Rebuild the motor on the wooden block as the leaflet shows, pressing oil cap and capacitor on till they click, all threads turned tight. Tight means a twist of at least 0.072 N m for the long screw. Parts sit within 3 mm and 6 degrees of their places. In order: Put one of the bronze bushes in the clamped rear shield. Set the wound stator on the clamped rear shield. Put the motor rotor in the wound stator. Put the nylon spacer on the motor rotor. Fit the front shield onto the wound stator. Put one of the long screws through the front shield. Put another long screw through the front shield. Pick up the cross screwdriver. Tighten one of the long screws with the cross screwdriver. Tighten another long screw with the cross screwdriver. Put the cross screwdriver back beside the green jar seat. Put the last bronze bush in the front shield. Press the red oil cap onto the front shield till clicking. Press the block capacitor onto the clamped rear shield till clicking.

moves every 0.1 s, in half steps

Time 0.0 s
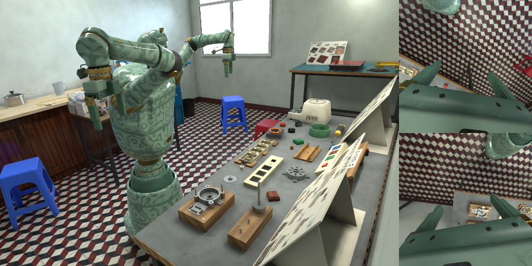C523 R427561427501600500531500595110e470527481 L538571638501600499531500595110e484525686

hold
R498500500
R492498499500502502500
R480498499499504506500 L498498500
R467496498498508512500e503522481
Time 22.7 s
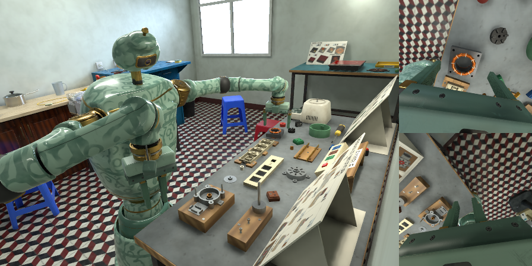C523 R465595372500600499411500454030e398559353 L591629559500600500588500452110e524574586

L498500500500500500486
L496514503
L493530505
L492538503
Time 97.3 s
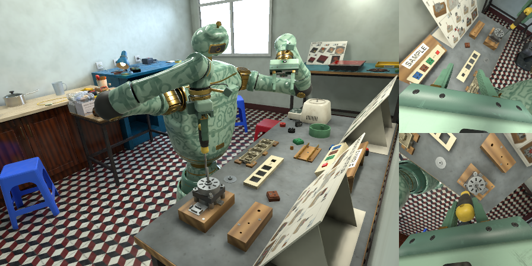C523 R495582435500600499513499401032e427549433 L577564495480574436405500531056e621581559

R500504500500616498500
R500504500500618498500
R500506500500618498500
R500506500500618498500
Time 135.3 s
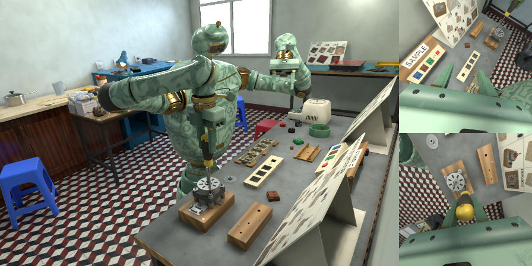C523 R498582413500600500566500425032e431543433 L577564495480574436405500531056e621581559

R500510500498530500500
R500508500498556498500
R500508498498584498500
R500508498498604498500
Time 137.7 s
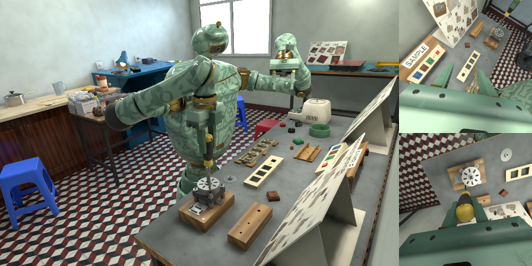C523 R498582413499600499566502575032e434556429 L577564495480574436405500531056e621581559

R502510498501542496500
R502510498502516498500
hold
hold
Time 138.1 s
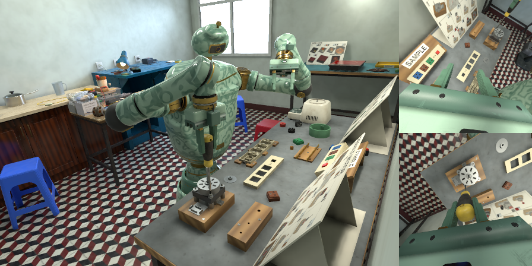C523 R498582413499600499580501560032e435557429 L577564496480574436405500531056e621581559

R500500500500492498500
R500492500500482498500
R500490500502460498500
R500492502500438500500
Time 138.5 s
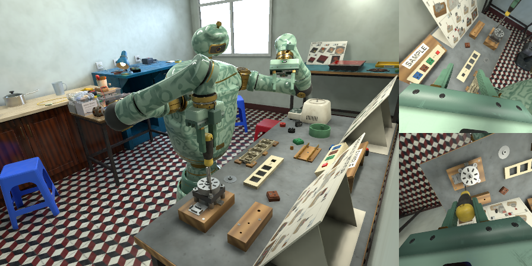C523 R498581413500600500565500576032e435556429 L577564495480574436405500531056e621581559

R500498502500414500500
R500498500500396502500
R498498500500390502500
R498498500500386502500
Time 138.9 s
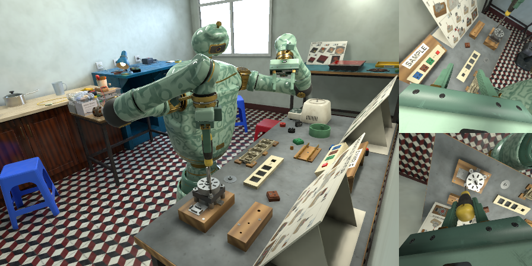C523 R498581413500600500506501600032e434553430 L577564495480574436405500531056e621581559

R500498500500386502500
R500498500500388502500
R500498500500386502500
R498498500502384502500
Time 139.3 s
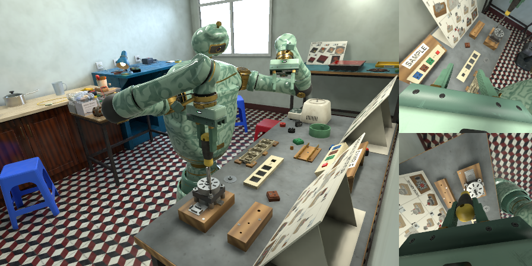C523 R498581413499600499423500563032e433550431 L577564495480574436405500531056e621581559

R498498502502386502500
R500498500500386500500
R500498500500384500500
R498498502502386502500
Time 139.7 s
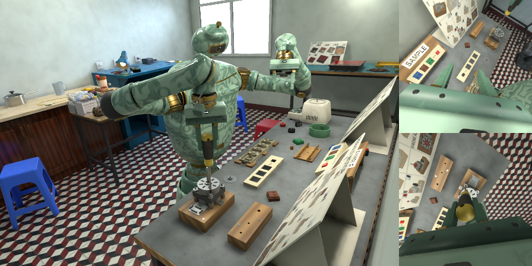C523 R498581413500600499401500484032e432548431 L577564495480574436405500531056e621581559

R498498502500386502500
R500498500500386502500
R500500500500386502500
R500498502502384502500
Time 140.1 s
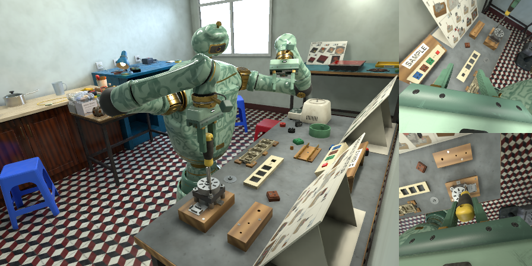C523 R498581413499600499446499416032e432546432 L577564495480574436405500531056e621581559

R498498502502386502500e495484507
R498498500502386502500
R500498500500386500500
R500498500500388500500
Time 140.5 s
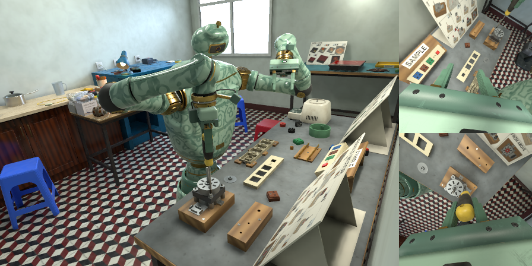C523 R498581413500600499527499404032e431543433 L577564495480574436405500531056e621581559

R498500502502404502500
R498498502502426502500
R500498500500458502500
R500498500500484500500
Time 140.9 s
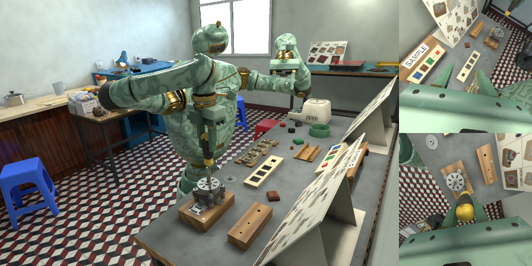C523 R498581413500600499567500426032e431542434 L577564495480574436405500531056e621581559

hold
hold
hold
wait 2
R496500503
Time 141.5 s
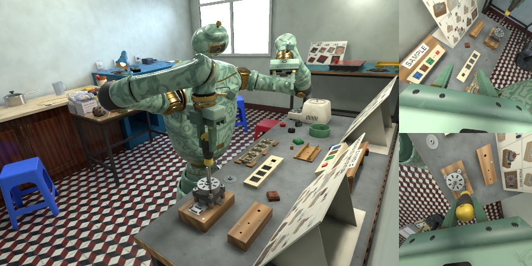C523 R498581413500600500567500426032e431542434 L577564495480574436405500531056e621581559

R494504503
R496508503
R498512502500504500500
R498510502498526500500
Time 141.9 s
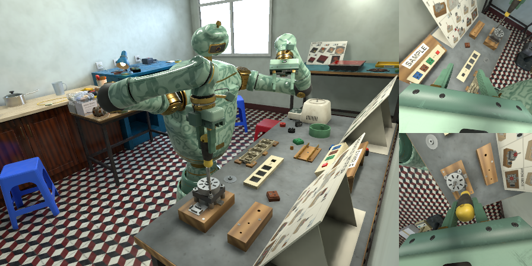C523 R498583413501600499564499424032e430543434 L577564495480574436405500531056e621581559

R498508500498556500500
R500508498500586500500
R500508498500606500500
R498508500500614500500
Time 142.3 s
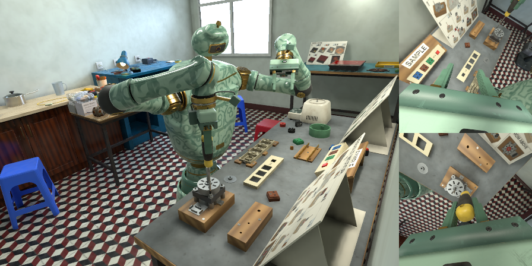C523 R498583413500600499505499400032e431545433 L577564495480574436405500531056e621581559

R498508500498616500500
R498508498500616500500e502506498
R498508498500616500500
R498508500500616500500
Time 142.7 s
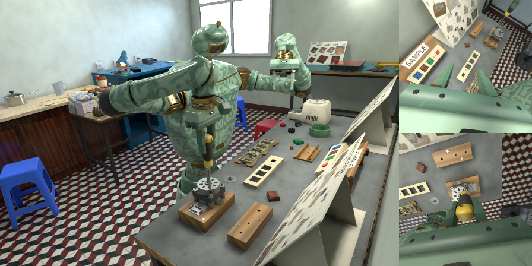C523 R498583413500600500429500430032e431546432 L577564495480574436405500531056e621581559

R498508500498616500500
R498508500500616500500
R498510500500616500500
R498510500500618500500
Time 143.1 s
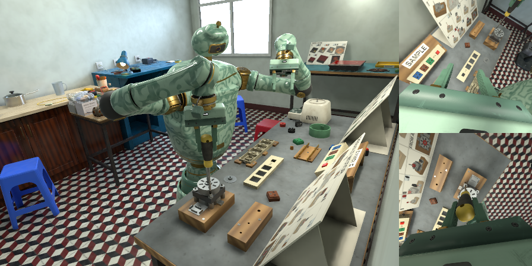C523 R498583413500600499400500507032e431549432 L577564495480574436405500531056e621581559

R498510500500616500500
R498510500500616500500
R498510500500616500500
R498510500500618498500e498512498
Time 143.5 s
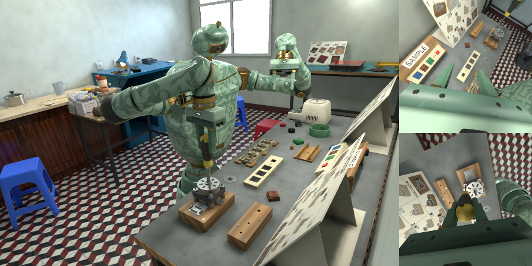C523 R498583413500600499439501579032e432551431 L577564495480574436405500531056e621581559

R498510500500618498500
R498510500500616500500
R500510500502616500500
R500510500502616500500
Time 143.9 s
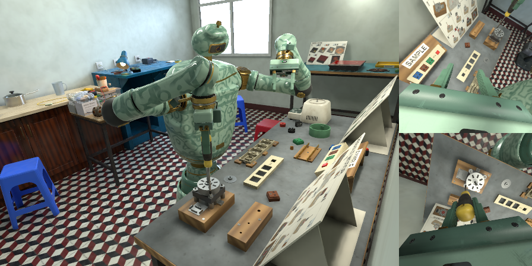C523 R498583413500600499519501598032e432553430 L577564495480574436405500531056e621581559

R498510500500612498500
R498510500500598498500
R500510500502576500500
R500510500502544500500
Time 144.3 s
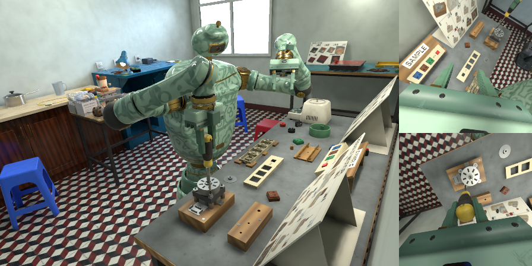C523 R497583413500600499574501567032e433556429 L577564495480574436405500531056e621581559

hold
hold
hold
R500500500502494502500
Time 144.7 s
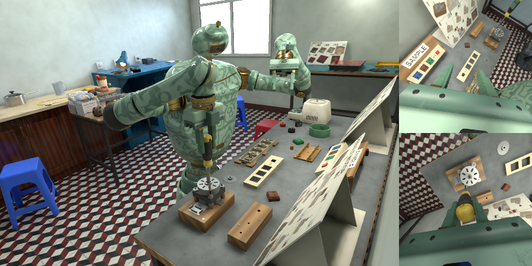C523 R497583413500600499576501566032e433556429 L577564495480574436405500531056e621581559

R500492500502484502500
R498490500502464500500
R498492502500440500500
R498498502500414500500
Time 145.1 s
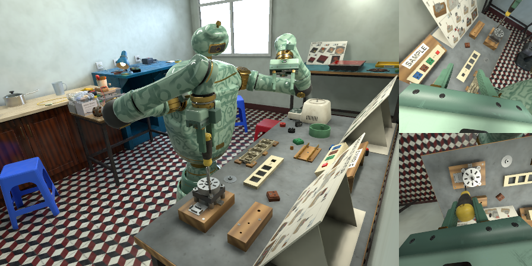C523 R497581413500600499549500587032e433554430 L577564495480574436405500531056e621581559

R500498500500396502500
R500498500500388502500
R500498500500388502500
R498498500500386502500
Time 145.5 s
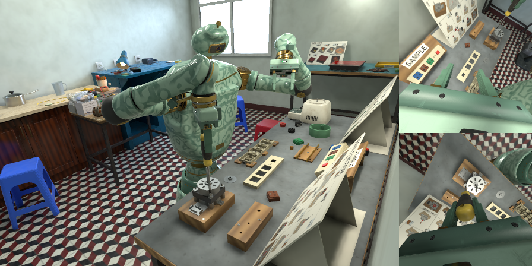C523 R497582413500600500480500598032e433552430 L577564495480574436405500531056e621581559

R498498500502386502500
R500498500502386502500
R500498500500386500500
R500498502500386500500
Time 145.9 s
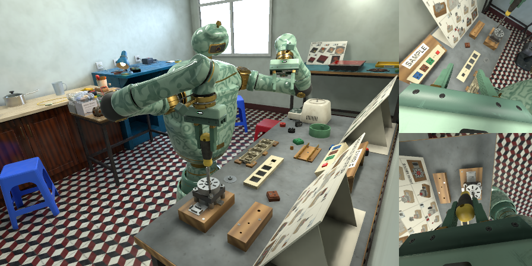C523 R497581413500600500414500550032e432549431 L577564495480574436405500531056e621581559

R498498500500386500500
R498498500502384502500
R500498500500384502500
R500498502500386502500
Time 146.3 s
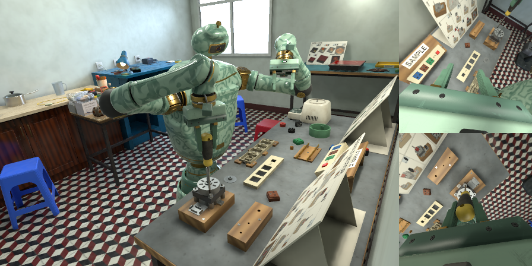C523 R497581413499600499409499459032e432547432 L577564495480574436405500531056e621581559

R500500502500386502500
R498498502502386502500
R498498500502384500500e497484506
R500498502502384500500
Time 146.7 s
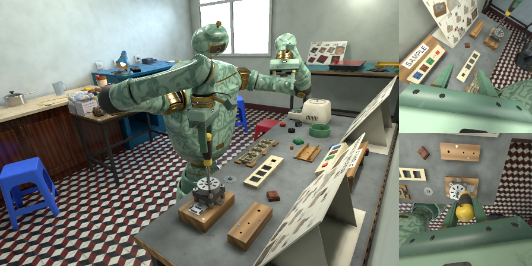C523 R497582413500600500461500408032e431544433 L577564495480574436405500531056e621581559

R500498502500386502500
R498498502500386502500
R498498500502388502500
R498500500502404502500
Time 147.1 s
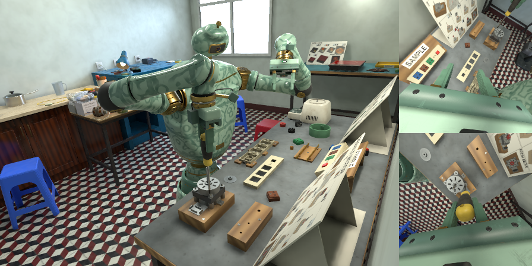C523 R497582413500600500550500413032e431542434 L577564495480574436405500531056e621581559

R500498500500426500500
R500498502500458500500
hold
R498498502500498500500
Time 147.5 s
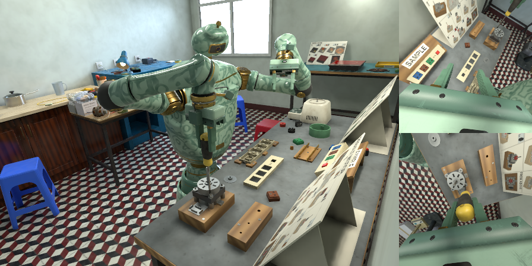C523 R498582413500600499571500429032e430542434 L577564495480574436405500531056e621581559

hold
hold
hold
R500500500
hold
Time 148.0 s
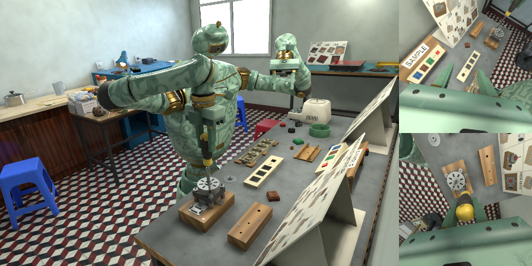C523 R497582413500600499571500429032e430542434 L577564495480574436405500531056e621581559

hold
hold
R500500500500498500500
R500502500
R500508500
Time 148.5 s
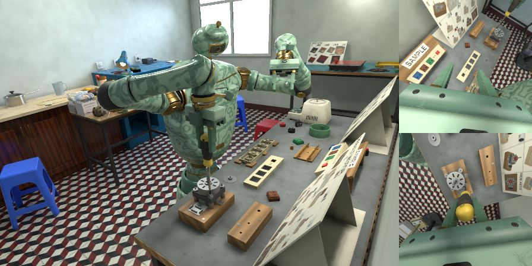C523 R498582413500600499571500430032e430542434 L577564495480574436405500531056e621581559

R500512502500504500500
R500510500500528500500
R500506500500558500500
R500506498500586500500
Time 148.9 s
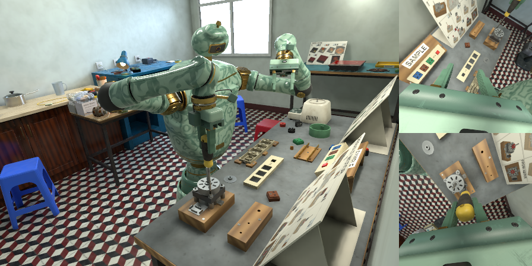C523 R498583413500600500555500417032e431543434 L577564495480574436405500531056e621581559

R498506498500606500500
R498506500498616498500
R498508500498618500500
R498508500498618500500e500506498
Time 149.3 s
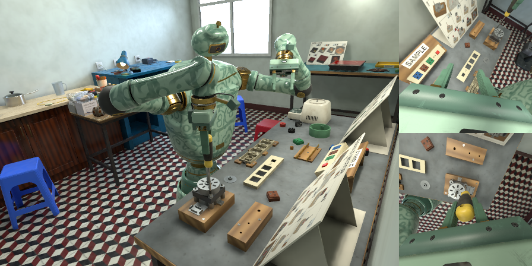C523 R498583413500600500468500405032e431545433 L577564495480574436405500531056e621581559

R498508498500616500500
R498508498500618500500
R498508498500618500500
R498508500498618500500
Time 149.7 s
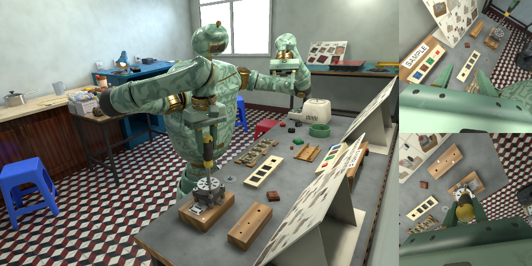C523 R498583413500600500407500462032e431547432 L577564495480574436405500531056e621581559

R498508500498616500500
R498508500500616500500
R498508498500618498500
R498508500500618498500
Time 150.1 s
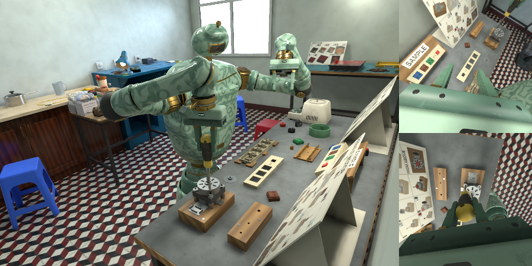C523 R497583413500600500411500545032e432549431 L577564495480574436405500531056e621581559

R498508500500618500500e500510498
R500508500500616500500e500508498
R500508500500618500500
R500508500500618500500
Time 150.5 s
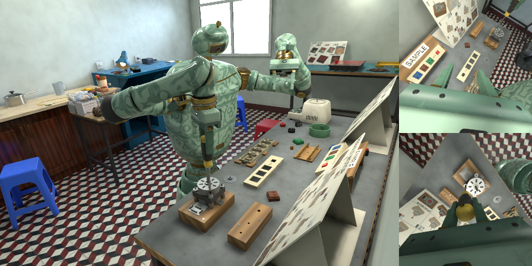C523 R498583413500600500475500597032e432551431 L577564495480574436405500531056e621581559

R498508500500616498500
R498508502500616498500
R500508502500616498500
R500508500500598500500
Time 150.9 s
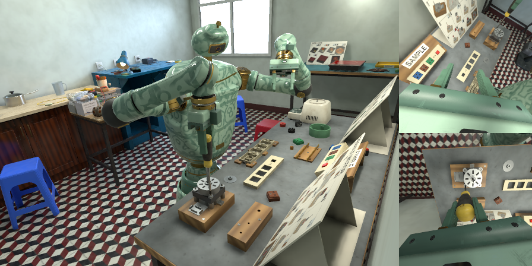C523 R498583413500600499555501584032e433554430 L577564495480574436405500531056e621581559

R500508500502576500500
R498508500502544498500
R498508500500518498500
R500508500502504500500
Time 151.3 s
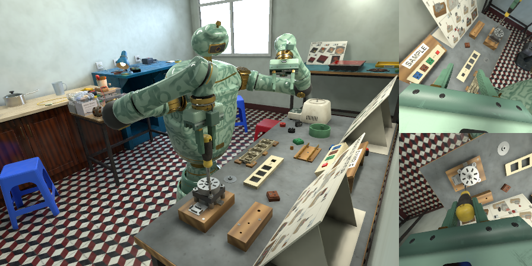C523 R497583413501600499575500566032e433555430 L577564495480574436405500531056e621581559

hold
hold
R498500500502494500500
R498492500502484500500
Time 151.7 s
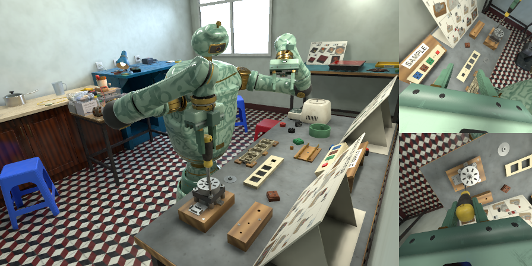C523 R497583413500600500573500568032e433555430 L577564495480574436405500531056e621581559

R500490502502462500500
R501492504500440500500
R498496502500416500500
R498498498500396502500
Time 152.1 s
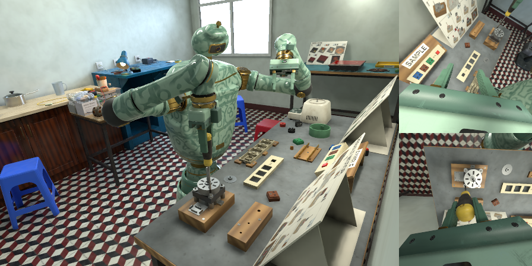C523 R497582413500600500531500595032e433553430 L577564495480574436405500531056e621581559

R498498498500388502500
R500498500500386500500
R500498500500386500500
R498498500500386502500
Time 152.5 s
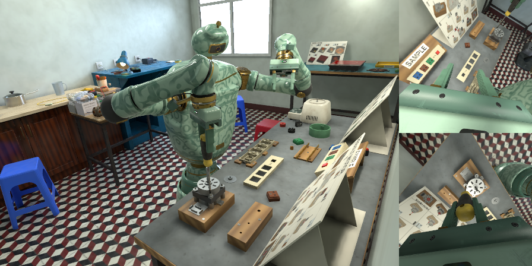C523 R497582413500600500450500587032e432551431 L577564495480574436405500531056e621581559

R498498500500386502500
R500498502502384500500
R500498500502384500500
R500500500500386502500e497482506
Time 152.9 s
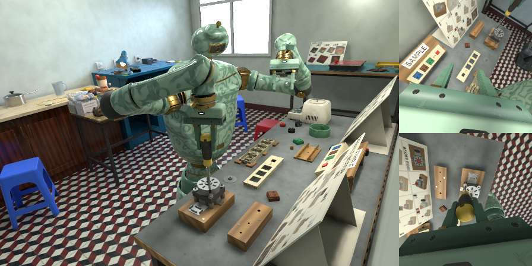C523 R497582413500600500402500520032e432548432 L577564495480574436405500531056e621581559

R500498500500386500500
R500498502500386500500
R498498502500386500500
R498498502500384502500
